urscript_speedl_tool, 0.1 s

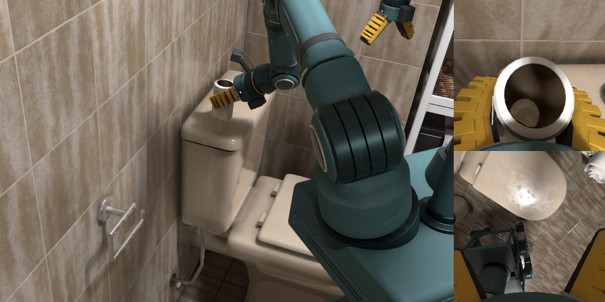R 443 568 1348, 0 100 0, 90 0 43, 87. L 39 723 1283, -72 59 36, 48 5 88, 48. Camera 1145, 4 57 82, 100 -7 0

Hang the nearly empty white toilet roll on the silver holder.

speedl(in_tool([0.000, 0.000, 0.000, 0.00, 0.00, 0.00]), a=5) # right
rq_move(1) # right
speedl(in_tool([-0.054, -0.135, 0.006, 0.50, -0.07, 0.55]), a=5) # left
rq_move(124) # left
